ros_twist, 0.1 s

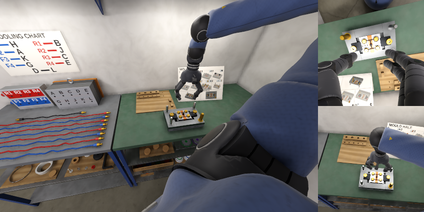R 391 -573 221, 0 1 -100, 75 66 0, 70, tips 0 -47 177, 15 45 178, -15 45 178. Base. Head -44 40. Camera 113 -67 609, 55 -52 -65, -69 -72 0

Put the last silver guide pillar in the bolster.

finished: true
